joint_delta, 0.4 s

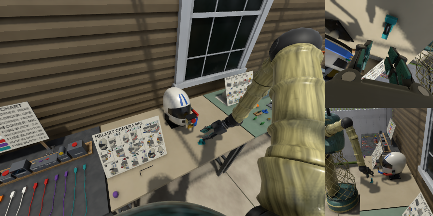R joints 122 35 -18 102 -122 45 5, 622 -475 937, 24 61 -76, -97 18 -17, 44. Torso joints 828. Base. Head -15 40. Camera 131 -24 1686, 74 -19 -64, -26 -97 0

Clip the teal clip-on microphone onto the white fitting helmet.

R434446484422431597603500 T498 B500500500
